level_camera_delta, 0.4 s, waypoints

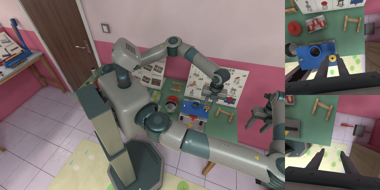R 597 789 432, 0 100 0, 93 0 -36, 63. L 372 769 585, 0 100 0, 93 0 -36, 29. Base. Camera 987, -5 73 69, 100 7 0

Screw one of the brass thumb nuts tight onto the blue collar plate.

R500500500 L501501499500500500471 B500500500
